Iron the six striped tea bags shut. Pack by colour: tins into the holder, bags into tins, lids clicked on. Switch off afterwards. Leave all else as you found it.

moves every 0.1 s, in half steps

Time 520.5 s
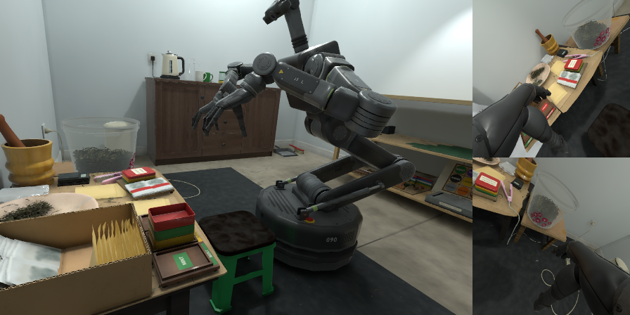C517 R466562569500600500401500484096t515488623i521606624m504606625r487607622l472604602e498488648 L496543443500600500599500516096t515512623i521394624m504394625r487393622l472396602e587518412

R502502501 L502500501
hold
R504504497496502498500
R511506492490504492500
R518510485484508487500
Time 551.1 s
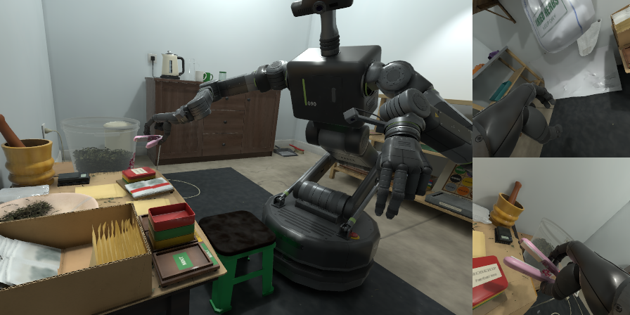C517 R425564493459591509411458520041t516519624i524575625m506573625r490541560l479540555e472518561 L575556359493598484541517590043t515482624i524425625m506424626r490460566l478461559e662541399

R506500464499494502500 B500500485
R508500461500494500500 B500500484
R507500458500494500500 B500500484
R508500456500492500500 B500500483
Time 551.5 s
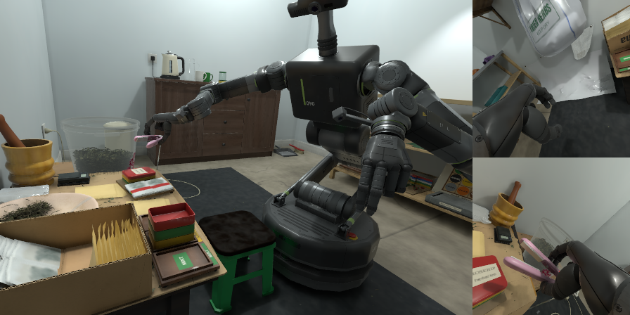C517 R425564493459591510412458520041t516519624i524575625m506573625r490541560l479540555e473521562 L567556360492598484545517588043t515482624i524425625m506424626r490460566l478461559e656541397

R508500452500492500500 B500500482
R509500450500492500500t499504499 B500500481
R509500450499492502500 B500500480
R508500448499492502500e492506461 B500500479
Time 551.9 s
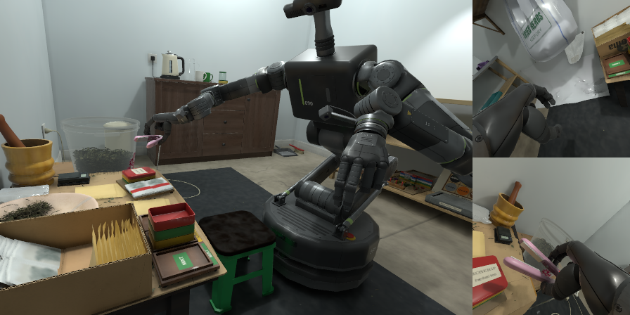C517 R425564493459591509412458520041t515519624i524575625m506573625r490541560l479540555e474524562 L558556363491598485550517585043t515482624i524425625m506424626r490460566l478461559e649541394

R508500448500492500500e490504460 B500500479
R510498444500490500500e491506458 B500500478
R511502442500490500500 B500500477
R510500440499490502500 B500500477
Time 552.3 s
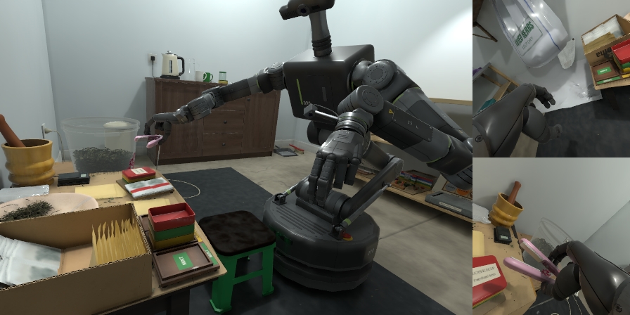C517 R424564493459591510412458520041t515519624i524575625m506573625r490541560l479540555e475525563 L547556367490598486556517581043t515482624i524425625m506424626r490460566l478461559e640541392

R510500440500490500500 B500500477
R510500440500490500500 B500500476
R510500440500490500500 B500500475
R511500438500490500500e492502452 B500500475
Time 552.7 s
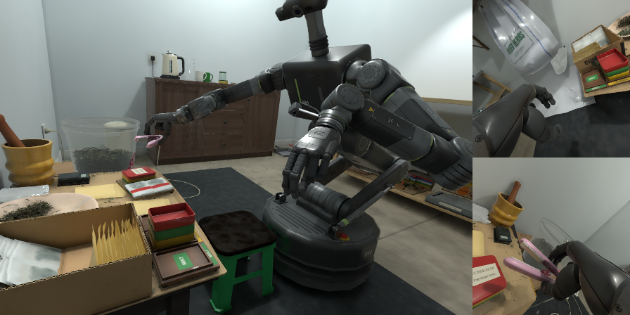C517 R425564494459591510412458520041t515519624i524575625m506573625r490541560l479540555e477528563 L536556372489598486561517577043t515482624i524425625m506424626r490460566l478461559e631541390

R510498437499490502500e492500452 B500500476
R510498437497490501500e494502453 B500500476
R511500438498490499500e496504454 B500500475
R511500438500490500500e497504452 B500500475
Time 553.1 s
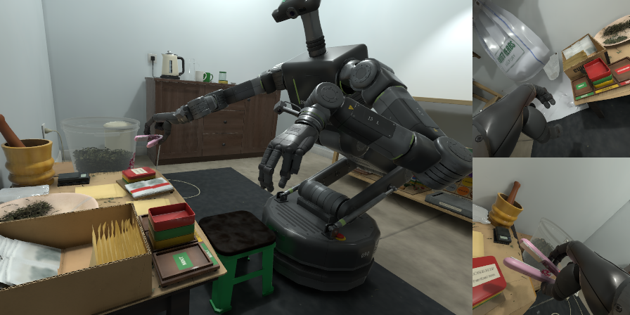C517 R424564494459591509412458520041t515519624i524575625m506573625r490541560l479540555e479528563 L526556378488598487567517572043t515482624i524425625m506424626r490460566l478461559e621541389

R511502438500490500500e497504452 B500500475
R511500438500490500500e497502452 B500500475
R510500437500490500500e498502453 B500500475
R509498439499490502500e498500453 B500500476
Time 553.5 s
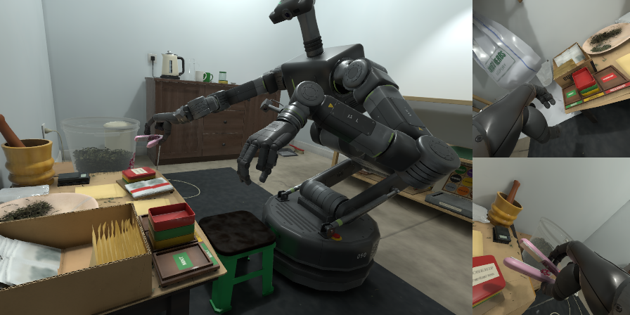C517 R424564494459591510412458520041t515519624i524575625m506573625r490541560l479540555e481529562 L515556385487598488572517567043t515482624i524425625m506424626r490460566l478461559e611541388

R510500440499490502500t501504500e499500456 B500500476
R510500440500490500500e499500456 B500500476
R509500441500490500500e499500456 B500500477
R510500444500490500500e500500459 B500500478
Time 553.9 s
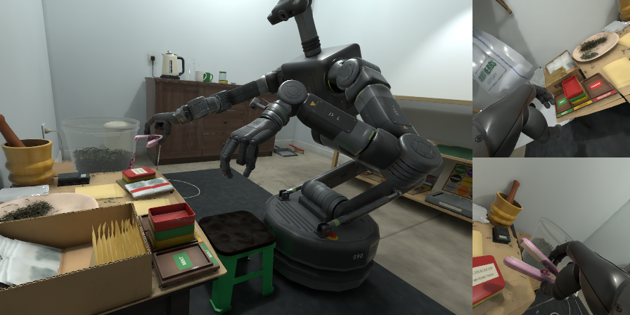C517 R424564494459591510412458520041t515519624i524575625m506573625r490541560l479540555e484529562 L506556392487598489577517562043t515482624i524425625m506424626r490460566l478461559e602541389

R510500444499490502500e500500459 B500500478
R509500446499492502500e500498459 B500500478
R508500448500492500500 B500500479
R508498448500492500500 B500500480
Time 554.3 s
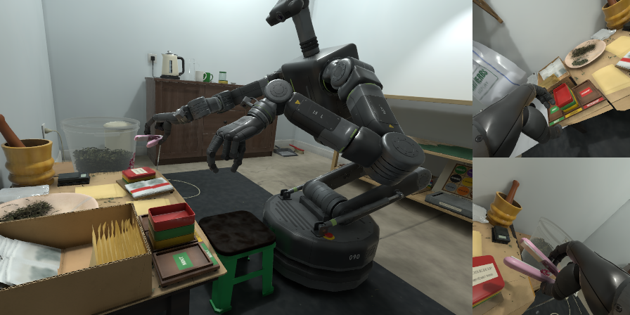C517 R424564494459591510412458520041t515519624i524575625m506573625r490541560l479540555e487529561 L497556399486598490581517556043t515482624i524425625m506424626r490460566l478461559e593541389

R509500450498492499500 B500500481
R510500453498492499500 B500500481
R508500456500492500500 B500500482
R507500458499492502500 B500500483
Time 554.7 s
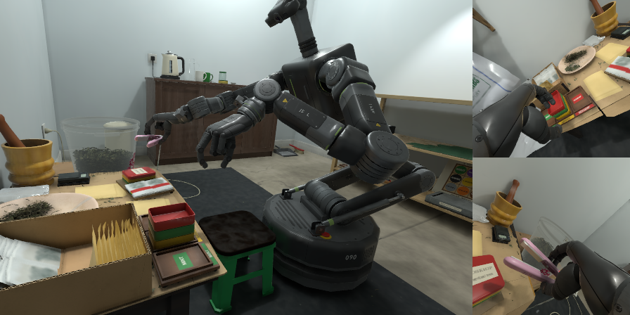C517 R424564495459591510412458521041t515519624i524575625m506573625r490541560l479540555e490529561 L491556406485598491584517552043t515482624i524425625m506424626r490460566l478461559e586541391

R506500460499494502500e499494470 B500500484
R507500463500494500500 B500500485
R506498464500494500500 L502500501 B500500486
R506498469500496500500 B500500487
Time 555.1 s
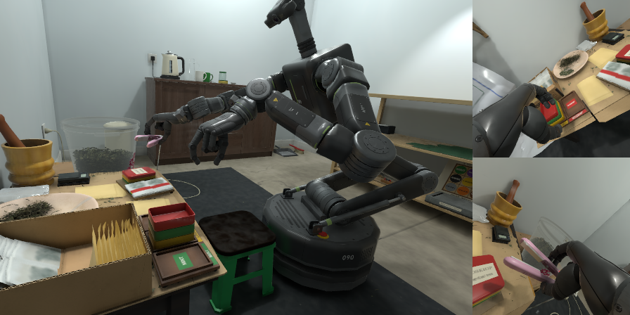C517 R424564495459591510412458521041t515519624i524575625m506573625r490541560l479540555e492528560 L485556412485598492586517548043t515482624i524425625m506424626r490460566l478461559e580541392

R505500471500496500500 B500500488
R505500475500496500500 B500500490
R505500478499496502500 B500500491
R504500480499496502500 B500500492
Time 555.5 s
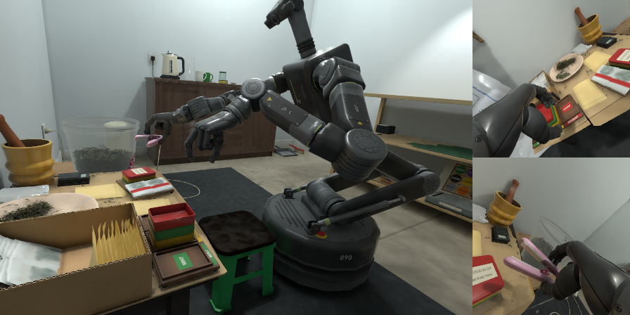C517 R424564495459591510412458521041t515519624i524575625m506573625r490541560l479540555e494528560 L482556416485598492588517545043t515482624i524425625m506424626r490460566l478461559e576541393

R504500484500496500500 B500500493
R503498486 B500500494
R502498488 B500500495
R502500492500498500500 B500500496
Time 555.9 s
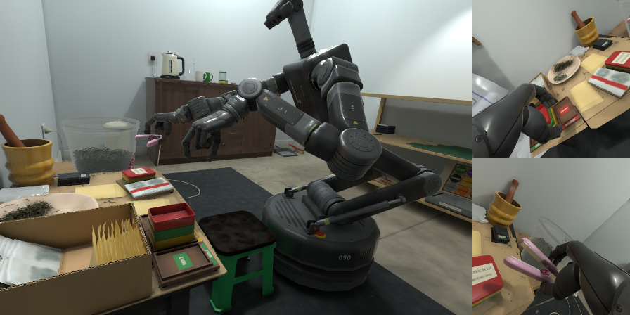C517 R424564495459591510412458521041t515519624i524575625m506573625r490541560l479540555e495528559 L480556418484598492589517543043t515482624i524425625m506424626r490460566l478461559e573541394

R502500496
hold
hold
hold
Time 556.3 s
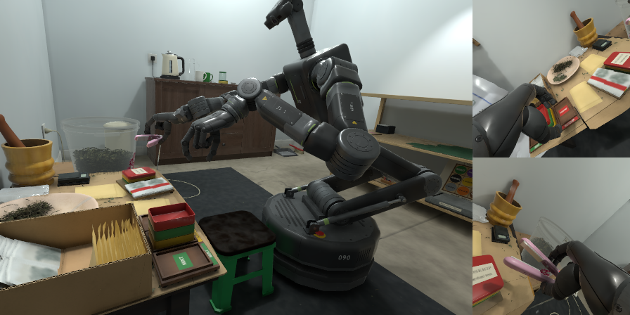C517 R424564495459591510412458521041t515519624i524575625m506573625r490541560l479540555e495528559 L480556419484598492589517543043t515482624i524425625m506424626r490460566l478461559e573541394

hold
R507498524490490506500
R512496548479480509500
R514496562474478511500
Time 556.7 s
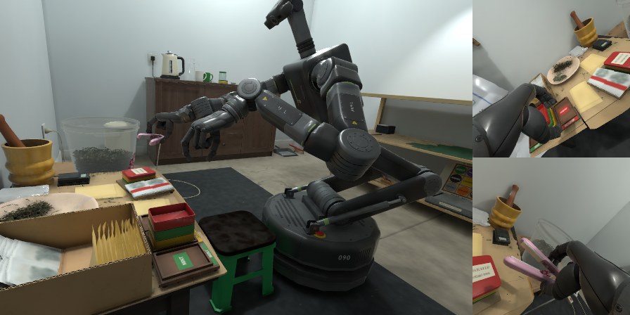C517 R425563499456590501412456517041t515519624i524575625m506573625r490541560l479540555e495531570 L480556419484598493589517543043t515482624i524425625m506424626r490460566l478461559e573541394

R516494559473476512500 L500502496t500503501i500497501m500497500
R514494558474476513500e526510615 L494512469502498496500t500509501i500491501m500491500
R511496559475478512500e531502606 L487522440504496493500t500514500i500486500m500486499
R507498558474478511500e538502601 L484526425505496491500t500517500i500483500m500483500
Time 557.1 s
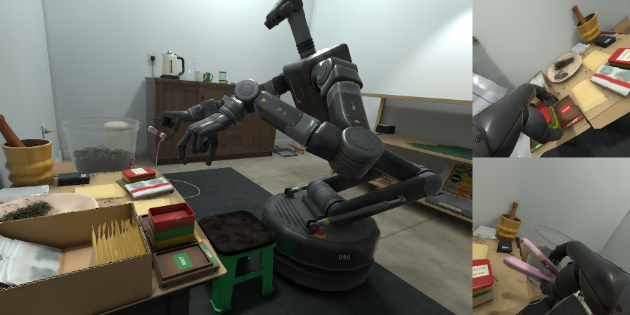C517 R427562511450583476413452511041t515519624i524575625m506573625r490541560l479540555e500533594 L478559412487599494589514544059t515490625i524416626m506416625r490460566l478461559e574539392

R502498563474476511500e545502596 L485526423505496491500t500518500i500482500m500483500
R494502570474476511500e548500591 L483526422503496490500t500517498i500487500m500483500
R485500576473476512500e551500581 L483526422503494490500i500492499
R482502579473478512500e553506566 L484528425505494491500i500496499
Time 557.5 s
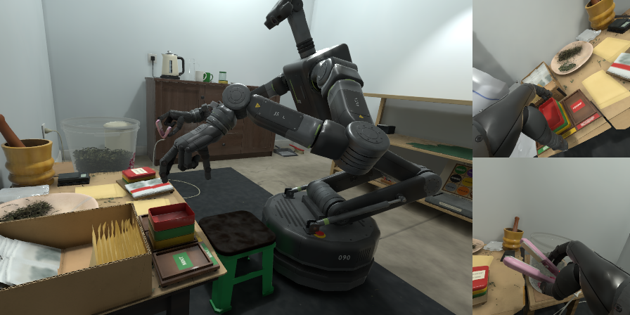C517 R426561522450574455415447507041t515519624i524575625m506573625r490541560l479540555e510534614 L476564398494600497588507547096t515509624i524398626m506397626r490460566l478461559e575536390

R477502579473478512500 L485526428504496493500i500497499
R475502578474476513500 L489520441503498495500
R476506576475476512500 L493514462502498496500
R483506559482482508500 L498506483
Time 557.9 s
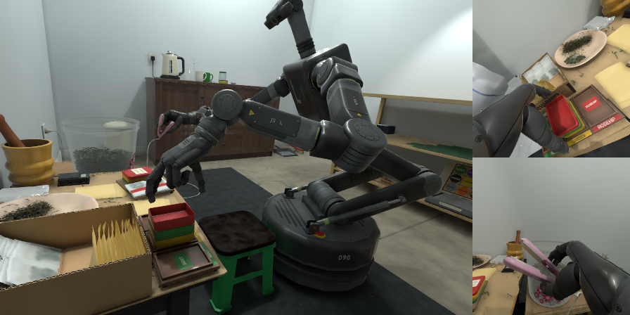C517 R420561540455557431420440503041t515519624i524575625m506573625r490541560l479540555e522541620 L473569383500600500587500549096t515512623i524395624m506394625r490460566l478461559e572535390

R489506540486488504500
R495500518
R500500504
R503498499499500502500
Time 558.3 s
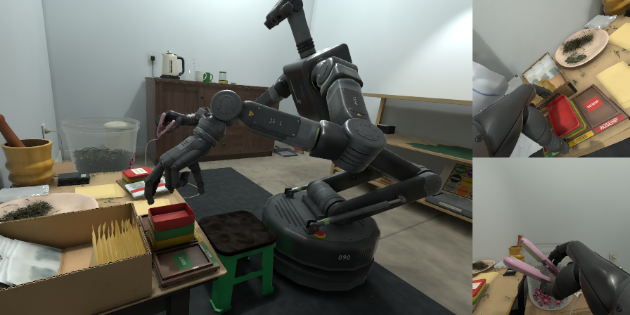C517 R419562545458553426420439502041t515518624i524575625m506573625r490541560l479540555e525547618 L473569383500600500587500550096t515512623i524394624m506394625r490460566l478461559e572535390

hold
R500500500
R500500500t499504499
hold
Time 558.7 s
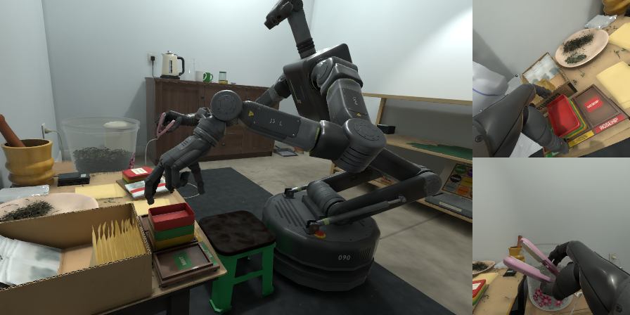C517 R419561545458552426421439502041t515518624i524575625m506573625r490541560l479540555e526547617 L473569383500600500587500550096t515512623i524394624m506394625r490460566l478461559e572535390

hold
hold
hold
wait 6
Rt501504500
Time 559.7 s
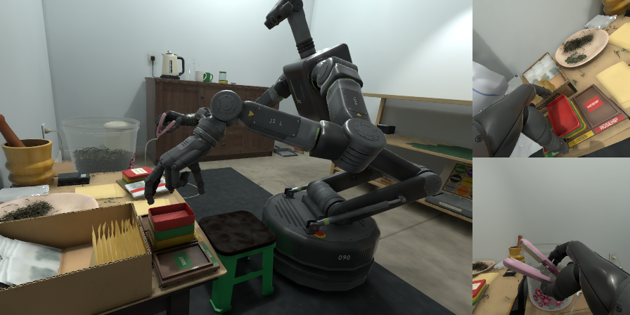C517 R419562545458552426421439502041t514518624i524575625m506573625r490541560l479540555e526547617 L473569383500600500587500550096t515512623i524394624m506394625r490460566l478461559e572535390

hold
hold
hold
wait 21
Rt502504500
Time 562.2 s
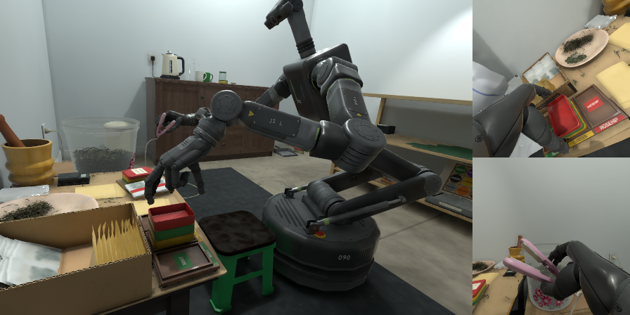C517 R419562545458552426421439502041t515518624i524575625m506573625r490541560l479540555e526547617 L473569383500600500587500550096t515512623i524394624m506394625r490460566l478461559e572535390

hold
hold
hold
hold
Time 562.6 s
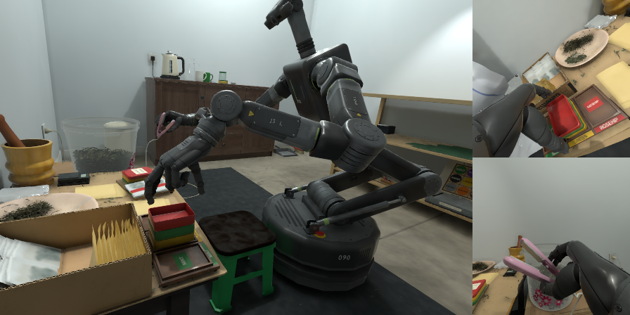C517 R419562545458552426421439502041t516518625i524575625m506573625r490541560l479540555e526547617 L473569383500600500587500550096t515512623i524394624m506394625r490460566l478461559e572535390

hold
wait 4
Rt499504499
hold
hold
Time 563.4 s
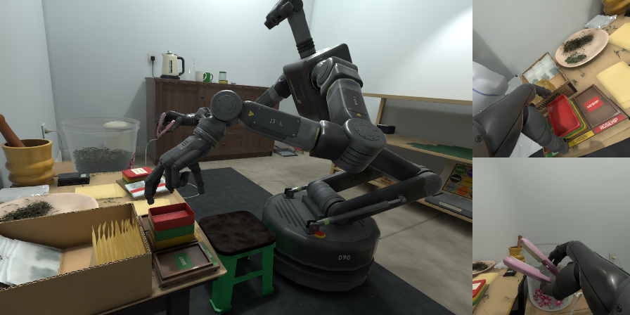C517 R419562545458552426421439502041t515518624i524575625m506573625r490541560l479540555e526547617 L473569383500600500587500550096t515512623i524394624m506394625r490460566l478461559e572535390

hold
hold
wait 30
L492522493500498500500
L485540490500496500500
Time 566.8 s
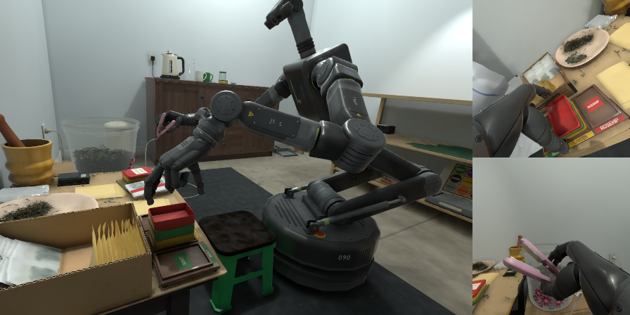C517 R419561545458552426421439502041t515518624i524575625m506573625r490541560l479540555e526547617 L472571382500600500587500550096t515512623i524394624m506394625r490460566l478461559e572536390

L486546492500496500500
L493534496
L498530499
L502528501
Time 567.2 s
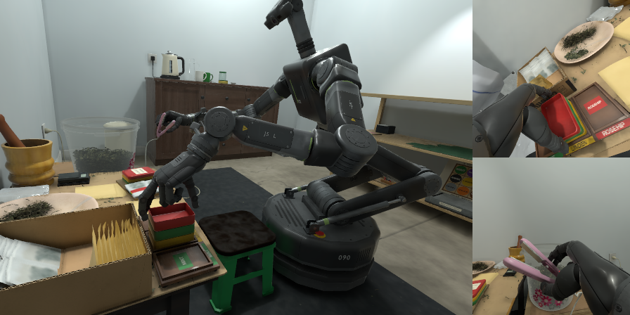C517 R419561545458552426421439502041t515518624i524575625m506573625r490541560l479540555e526547617 L470579381500600500586500552096t515512623i524394624m506394625r490460566l478461559e570539393

L502518501
hold
hold
Lt500491502i500503501m500503500
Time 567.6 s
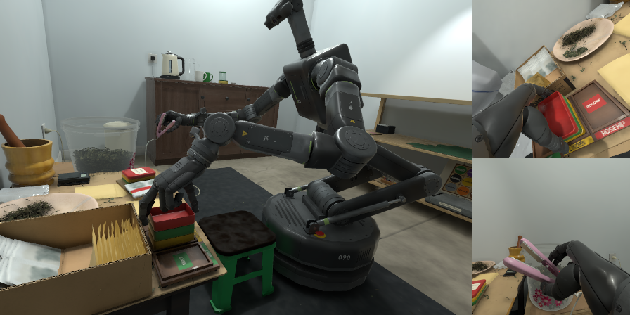C517 R419561545458552426421439502041t515518624i524575625m506573625r490541560l479540555e526547617 L470581381500600500586500552096t515512623i524394624m506394625r490460566l478461559e570540393

Lt500489502i500508501m500508500
Li500511501m500512500
Lt500499500i500501500m500505500
Lt500494501i500501500m500501500r500500499
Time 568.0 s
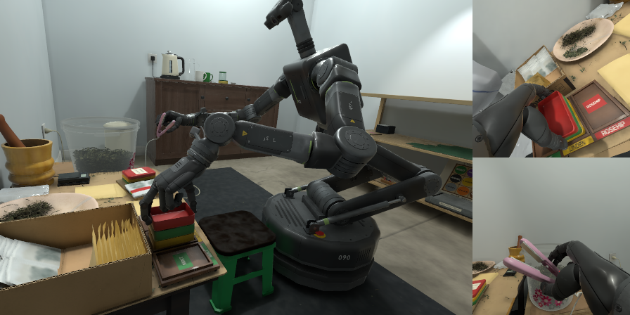C517 R419562545458552426421439502041t515518624i524575625m506573625r490541560l479540555e526547617 L470581381500600500586500552092t515507624i524400625m506401625r490460566l478461559e570540393

Lt501484502i499504501m500503500r500500497l501500498
Lt501476502i499510502m500509500
Lt501475502i499512503m500512501r500500497l501499497
Lt500476501i499514502m500513500r500500497
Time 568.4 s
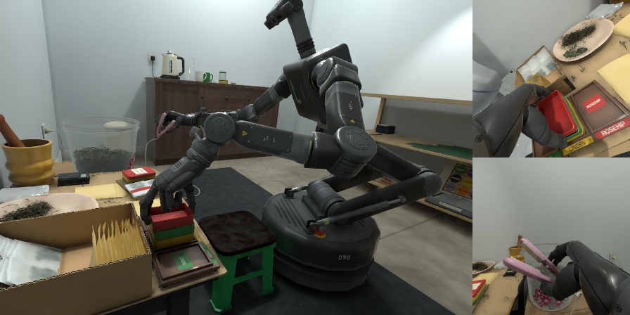C517 R419562545458552426421439502041t515518624i524575625m506573625r490541560l479540555e526547617 L470581381500600500586500552088t515503625i524399625m506400625r490460563l479460557e570540393

Lr500500497l501500498
Lt500476501m500513500r500500497l500500498
Li500512502r500500497l500500498
hold
Lt501475501r500499497l500499498
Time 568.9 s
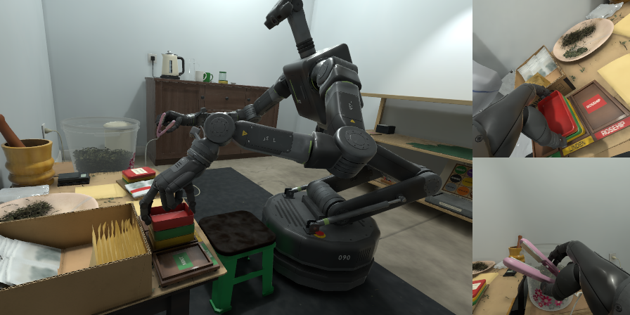C517 R419562545458552426421439502041t515518624i524575625m506573625r490541560l479540555e526547617 L470581381500600500586500552088t515503624i524400625m506400625r490460559l479460554e570540393

hold
hold
L500480504498500499500r500499499l500499498
L495464513
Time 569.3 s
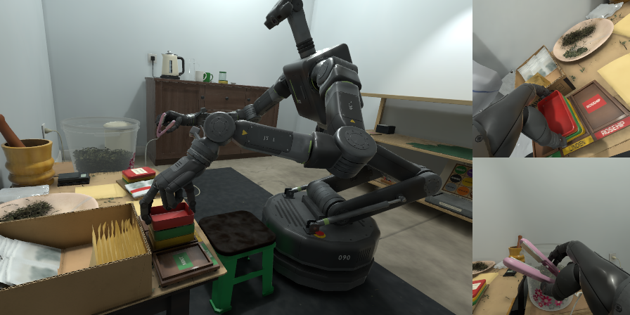C517 R419562545458552426421439502041t515518624i524575625m506573625r490541560l479540555e526547617 L470581381500600500586500552088t515503624i524400625m506400625r490459557l478459552e570540393

L479470539495500502500
L466490566489500503500r499499499
Rt501504500 L458500580486500501500
L461506575486500501500
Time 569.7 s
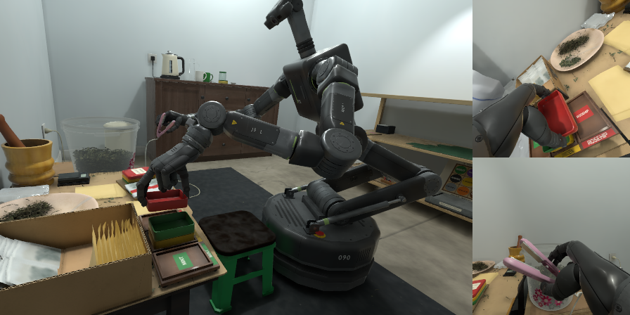C517 R419562545458552426421439502041t515518624i524575625m506573625r490541560l479540555e526547617 L464576390499600494586504551088t515503624i524400625m506400625r490458556l478458551e562543397

L474524552
L488542525497500501500
L499554506
L501558503
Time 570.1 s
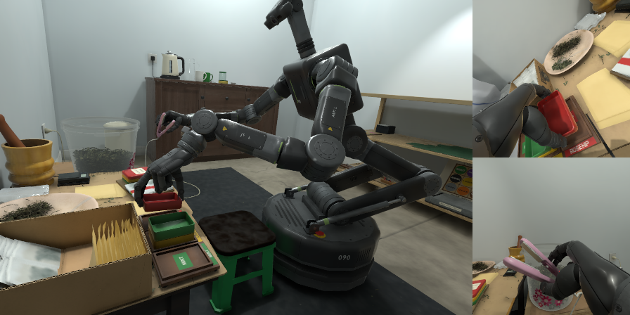C517 R419562545458552426421439502041t515518625i524575625m506573625r490541560l479540555e526547617 L459583399499599489586507551088t515503624i524400625m506400625r490458556l478458551e558548403

L501548498
L502532501
L503516504
L503508506
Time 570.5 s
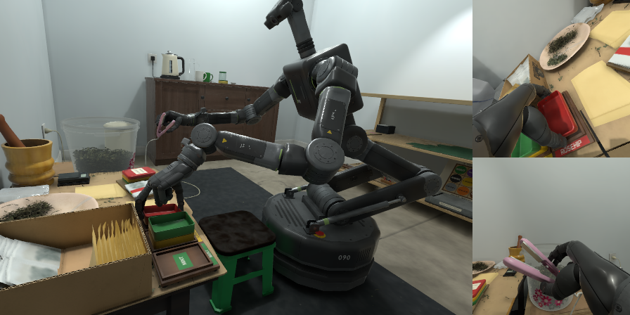C517 R419562545458552426421439502041t515518625i524575625m506573625r490541560l479540555e526547617 L459591400499599489586507551088t515503624i524400625m506400625r490458556l478458551e559550405

L502506501507500499500
L500508496514500499500
L498510495514500499500
L500510496513500498500
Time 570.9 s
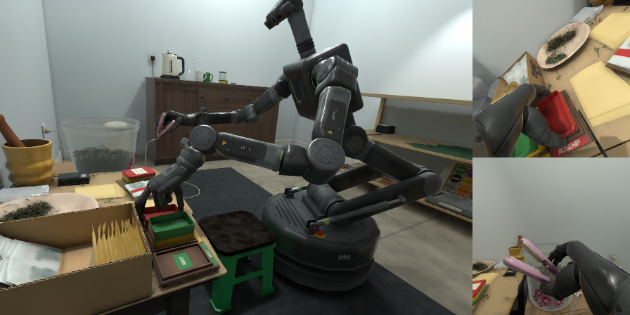C517 R419561545458552426421439502041t515518625i524575625m506573625r490541560l479540555e526547617 L459592400499600497586503552088t515504624i524400625m506400625r490458556l478458551e559550404

L504508500
L508510502
L511510504501498498500
L513510505502496496500t501482502i499510502m500510501r500499500e505498496
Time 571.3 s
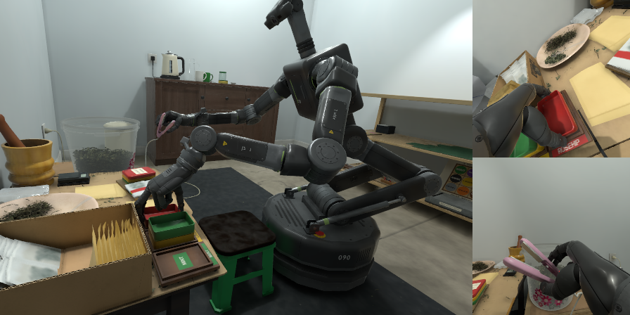C517 R419562545458552426421439502041t515518625i524575625m506573625r490541560l479540555e526547617 L460592400499600499585501552088t515503624i524400625m506400625r490458556l478458551e560550404

Lt500494501i500503501m500503501
L505500503t500501500i500499500m499500500r500501500
Lt500501500m500499500r500501500
L502500501500500500500t501502500i500499500m500499500
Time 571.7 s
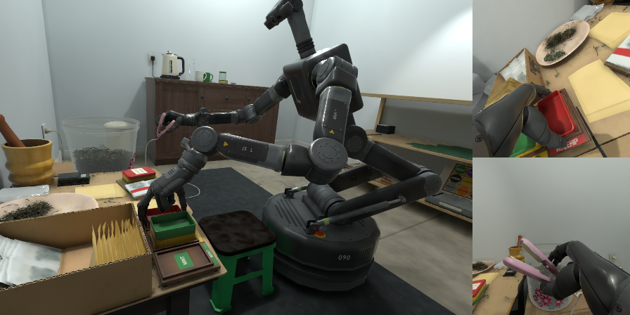C517 R419562545458552426421439502041t515518625i524575625m506573625r490541560l479540555e526547617 L461593400500600500585500553092t514505624i525398625m506398625r490458556l478458551e561550403

Lt501502500i500498500m500498500
Lt501506499i499497499m500495500r500500501l500501501
Li499497499m500496500r500502503
Lm500499500r500501506l501502505
